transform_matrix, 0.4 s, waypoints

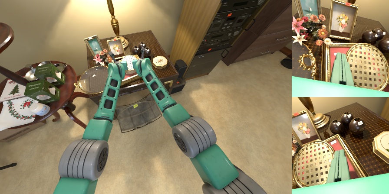R 845 -78 68, 86 0 -51, 0 -100 0, 0. L 846 68 66, 85 0 -52, -1 -100 0, 0. Base. Camera 263 -13 574, 47 -9 -88, -19 -98 0
right matrix: 0.514 0.001 0.858 0.845 0.002 -1.000 0.001 -0.078 0.858 0.001 -0.514 0.068; gripper: 0.000
left matrix: 0.521 -0.005 0.853 0.846 -0.005 -1.000 -0.003 0.068 0.853 -0.003 -0.521 0.066; gripper: 0.000
base: 0.000 0.000 0.000

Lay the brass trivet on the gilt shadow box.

right matrix: 0.497 0.000 0.868 0.848 0.004 -1.000 -0.002 -0.077 0.868 0.004 -0.497 0.039
left matrix: 0.500 -0.003 0.866 0.848 0.003 -1.000 -0.006 0.063 0.866 0.005 -0.500 0.037
